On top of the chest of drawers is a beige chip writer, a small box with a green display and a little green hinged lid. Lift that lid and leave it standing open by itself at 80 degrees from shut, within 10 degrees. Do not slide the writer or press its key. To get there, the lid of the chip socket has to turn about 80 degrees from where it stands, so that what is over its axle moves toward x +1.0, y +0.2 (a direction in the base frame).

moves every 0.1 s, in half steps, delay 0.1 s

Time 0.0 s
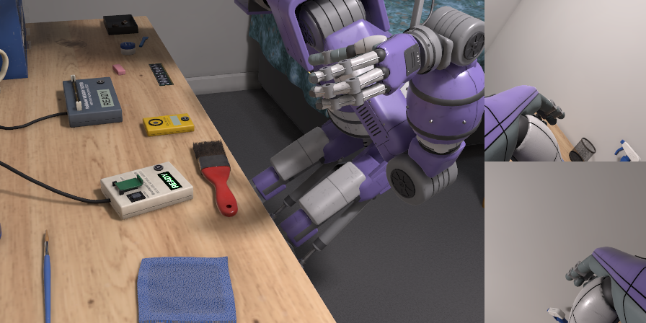C530 R455530518516527405403487480096t515488623i521606624m504606625r487607622e435575605 L525573435403525506510512599096t515512623i521394624m504394625r487393622e582636479

hold
Lt505497501i501496499m500499500
Lt529479502i504486493m500489498r499496499
Lt553446491i508471482m501471491r497483493
Lt549418470i511465473m501458480r493471484
Lt527426464i509474478m502464477r491468477
Lt502453473r493478481
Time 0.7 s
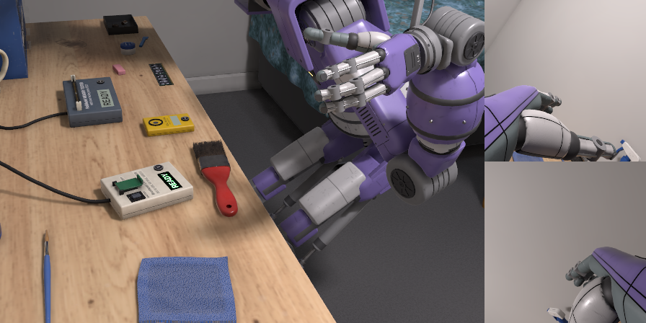C530 R455530518516527405403487480096t515488623i521606624m504606625r487607622e435575605 L525573435403525506510512599082t568463616i529369610m505364617r484376615e582636479

Lt494478486i502494492m501492490r496488487
Lt494490495r499495494
Li500499499m500499498r500501502
L494504503496502498500i499506507m500504504r501508510
L486510505491508495500i499511512m500509509r501512512
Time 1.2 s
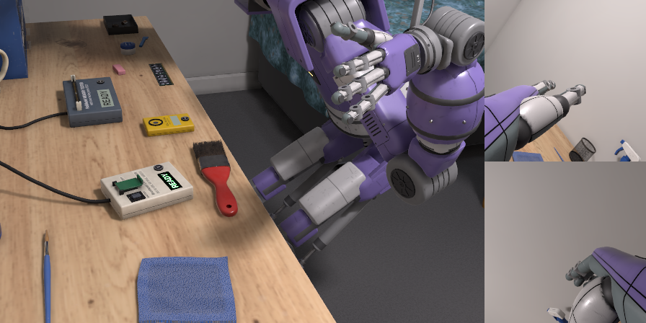C530 R455530518516527405403487480096t515488623i521606624m504606625r487607622e435575605 L525573435403525506510512599048t569413587i534354594m506346601r477353594e582636479

L473518511483514490500i499510510m500508507r501509509
L459528516472520484500i498513511m500506505r501510508
L454534518466524481500i498517511m500505503r502518511
L454536520466526481500i497520512m500505503r503520512
L454538520466526481500i499510505m500506503r501510506
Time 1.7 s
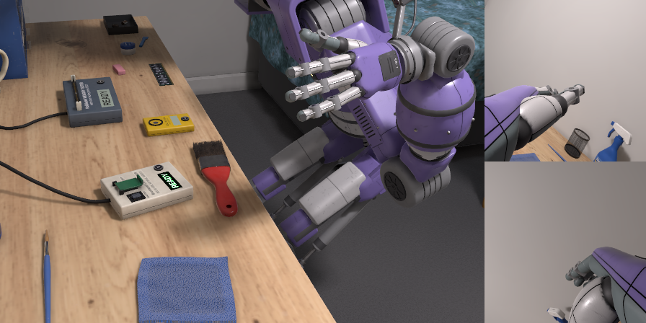C530 R455530518516527405403487480096t515488623i521606624m504606625r487607622e435575605 L518579439408537514525528593030t568412587i531373612m506361617r479371612e580639480

L454540520466526483500i499508504m500507503r501509504
L455542518464526483500m500508502
L459540518464526483500m500509502
L461540516464526483500i500501500m500491492
L463540515464526485500t499500499i499504501m500504501r501506502
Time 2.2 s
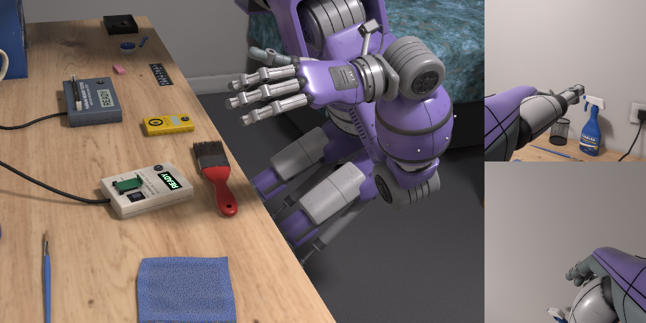C530 R455530518516527405403487480096t515488623i521606624m504606625r487607622e435575605 L506590444420557519551548571015t568412587i530388619m506377625r481388620e576641481

L465542513464526485500t500500499i500500499m500506502r501500500e486506495
L465542511464526485500i500499500r500499500e487504493
L467540509464526485500e491498493
L469540509464526485500e495496490
L469540509462526485500
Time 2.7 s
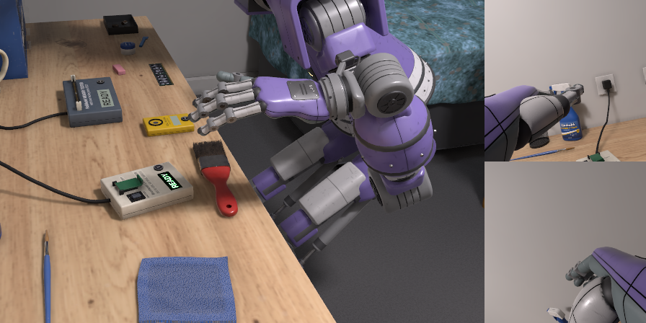C530 R455530518516527405403487480096t515488623i521606624m504606625r487607622e435575605 L497602447433573516572558539012t568412586i529388619m506381626r482389621e574642479

L471540507462526485500
L474534504467522487500
L480528502473518490500
L484520499479514494500
L490512499486510495500
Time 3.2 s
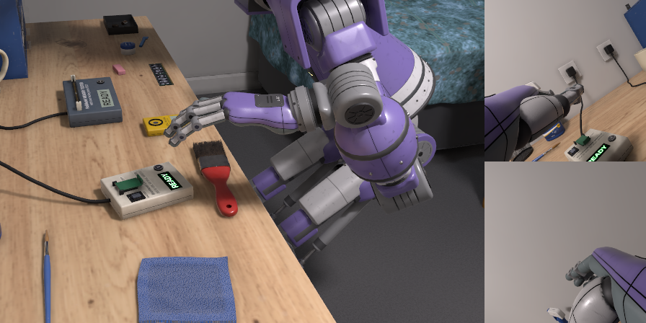C530 R455530518516527405403487480096t515488623i521606624m504606625r487607622e435575605 L491611448445583505583555504012t568412586i529388619m506381626r481389621e573641476

L494506501492506497500
hold
hold
L500504500
L494518503500500498500
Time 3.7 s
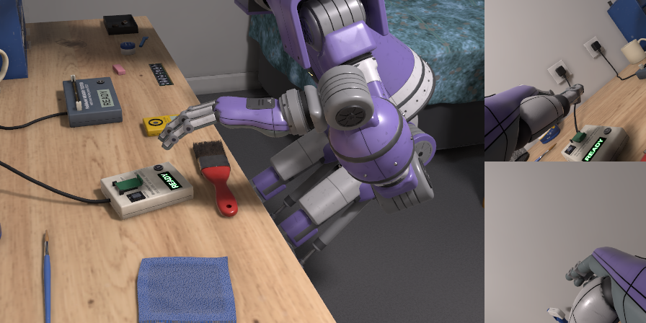C530 R455530518516527405403487480096t515488623i521606624m504606625r487607622e434575605 L489613448447585502585553496012t568412586i529388619m506381626r481389621e573640475

L489534507
L481550514500500496500
L477558516501500494500
L475558516499500492500
L479550512499500494500
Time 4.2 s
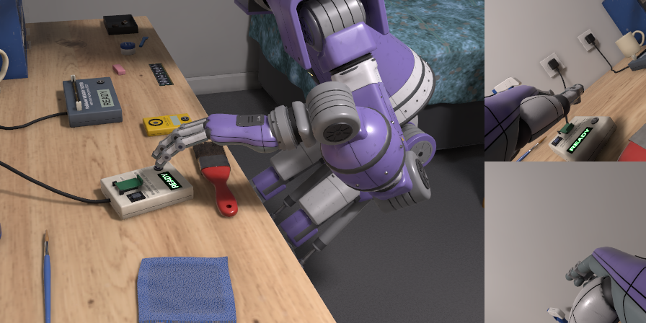C530 R455530518516527405403487480096t515488623i521606624m504606625r487607622e434575605 L486623451450586502586550496012t568412586i529388619m506381626r481389621e573643480

L485538507500500496500e494512517
L488526503
L490516501500500498500
L492510501
L496510500
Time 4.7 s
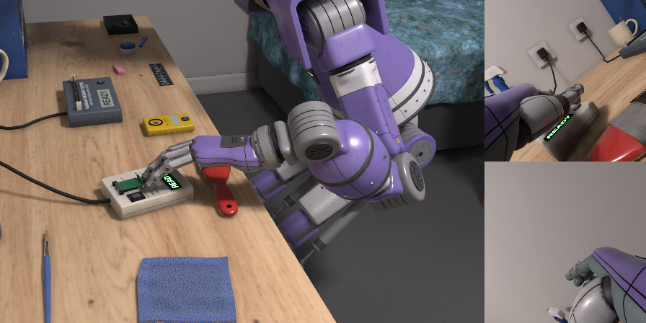C530 R455530518516527405403487480096t515488623i521606624m504606625r487607622e435575605 L482632452453588502588547496012t568412586i529388619m506381626r481389621e572645483

L498518500
L502528498m499499500
L502536500
L500532500i500502500m498502502r500502500
L498526498m498505503
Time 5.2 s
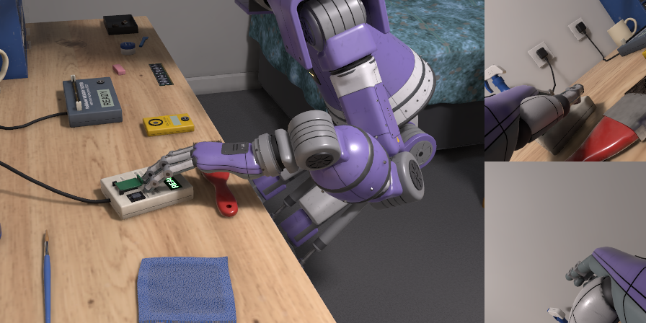C530 R456530518516527405403487480096t515488623i521606624m504606625r487607622e435575605 L482635452450587501587550496016t568412586i530385618m506377624r481385619e573647487

Li500507502m498507504r501507502
Li500508503m498509504r501508503
Lm500490495
Lm501486492
Lm500483490
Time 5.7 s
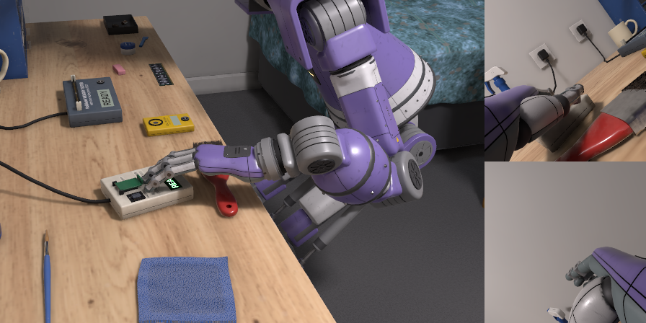C530 R456530518516527405403487480096t515488623i521606624m504606625r487607622e435575605 L482636452448586501586552496017t568412586i530384617m507375623r481384618e573647489

Lm499484490
Lm498485489
Lm499500500r500509504
Lm500506505
Lm501508506
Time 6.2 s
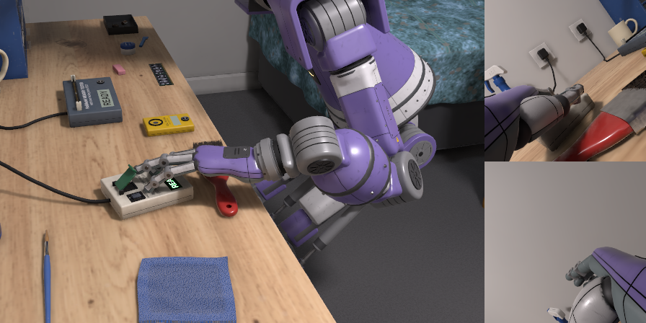C530 R456530518516527405403487480096t515488623i521606624m504606625r487607622e435575605 L482636452449586501586551496027t568412586i530383616m506357612r482383617e573647488

Lm501505504
hold
Lm500501501
hold
hold
L496510500
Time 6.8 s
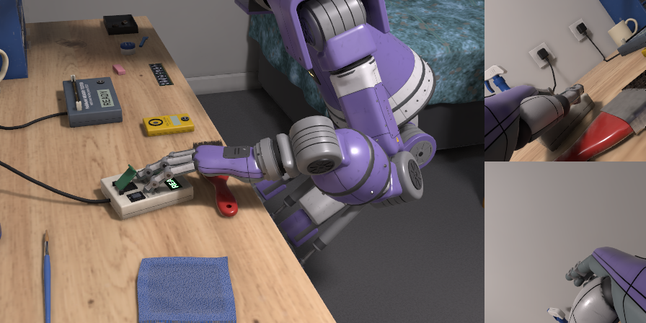C530 R456530518516527405403487480096t515488623i521606624m504606625r487607622e435575605 L482636452449586501586551496023t568412586i530383616m507365618r482383618e573647488

L494502501503500488500
L494496499
L494492499501500488500
L491492495501500488500i500503501r500504502
L489490489501500488500r500502501
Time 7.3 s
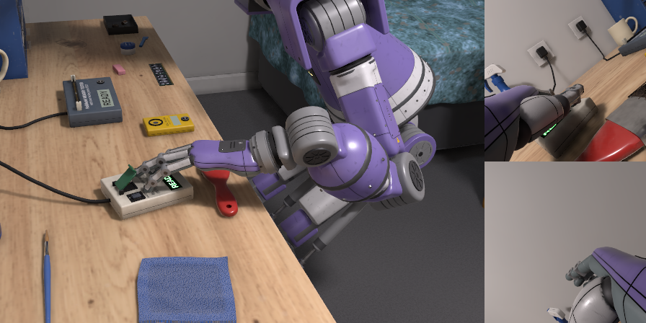C530 R455530518516527405403487480096t515488623i521606624m504606625r487607622e434575605 L481634452453588501588547496020t568412586i530390619m507365619r482389620e572646485

L489488487501500488500
L491486487501500490500i499502501r500502501
L493484491499500492500r499501500
L495484492499500494500
L495488494
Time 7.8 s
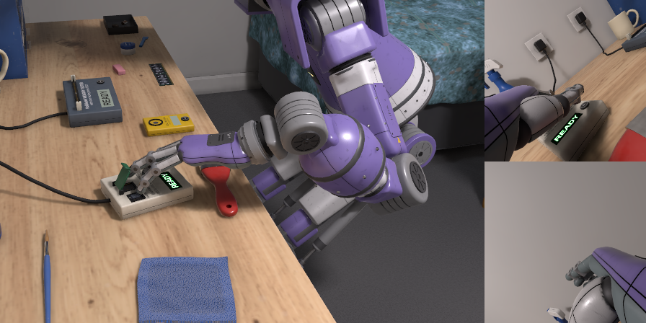C530 R455530518516527405403487480096t515488623i521606624m504606625r487607622e435575605 L479630449460592501592540496018t568412586i529392620m507366619r482391621e570641475

L496496496
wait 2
L500500500
hold
L502500500i502488495m499506503r499488495
L510498499500500502500i503478489m499495496r498478489
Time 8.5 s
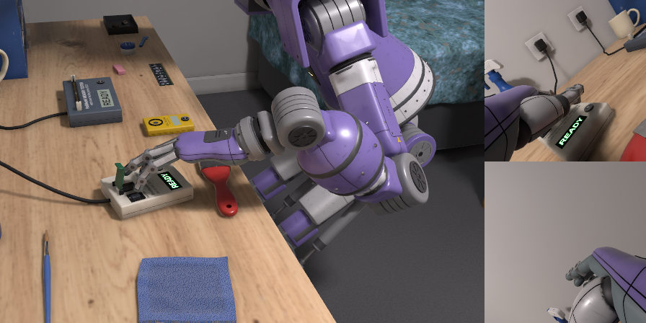C530 R455530518516527405403487480096t515488623i521606624m504606625r487607622e435575605 L478629449461592501592539496018t568412586i529392620m507366619r482391621e569640473

L520494498500500504500i503475485m499487490r497476486
L532484499501500508500i503478483m499480484r497479484e508510521
L538470498501500510500i502483483m500482482r498482483
L542456498501500514500r498487487
L540446498501500516500i501495494
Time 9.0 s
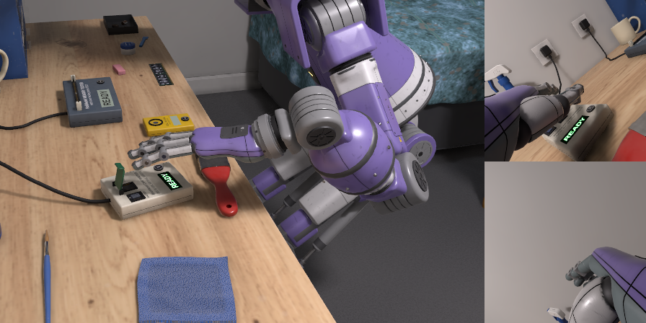C530 R455530518516527405403487480096t515488623i521606624m504606625r487607622e435575605 L484626448456590502590544496043t568412586i534359599m506348604r478359601e571641476

L534446499501500514500
L526448500499502512500
L516458499499500510500
L508472499501500506500
L504486500
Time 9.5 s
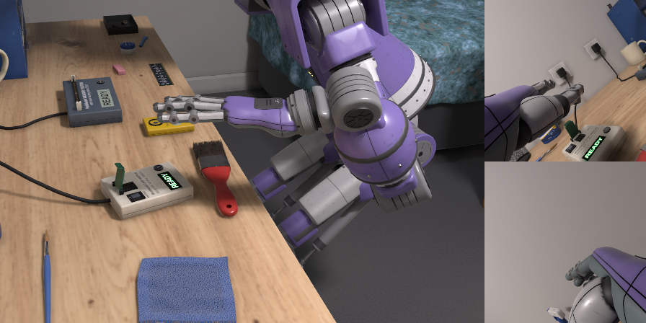C530 R455530518516527405403487480096t515488623i521606624m504606625r487607622e435575605 L492612448445584502584555496048t568412586i534354593m506343597r477352593e573641476

hold
hold
L500500500500500502500
hold
hold
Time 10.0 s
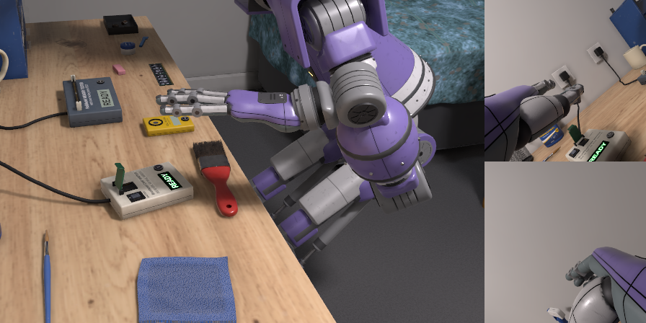C530 R455530518516527405403487480096t515488623i521606624m504606625r487607622e435575605 L492610448444583502583556496048t568412586i534354593m506343597r477352593e572640476

hold
hold
hold
hold
hold
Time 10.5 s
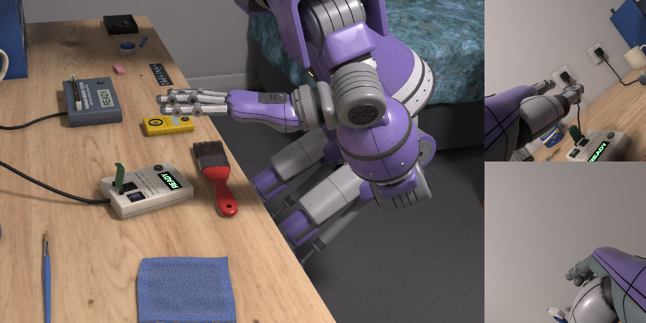C530 R455530518516527405403487480096t515488623i521606624m504606625r487607622e435575605 L492610448444583502583556496048t568412586i534354593m506343597r477352593e572641476

hold
hold
hold
hold
hold
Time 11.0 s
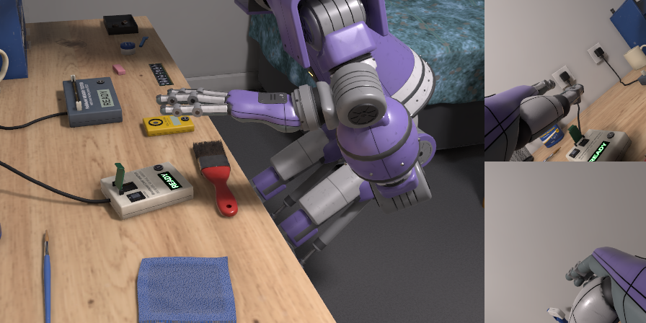C530 R455530518516527405403487480096t515488623i521606624m504606625r487607622e435575605 L492610448444583502583556496048t568412586i534354593m506343597r477352593e572641476

done
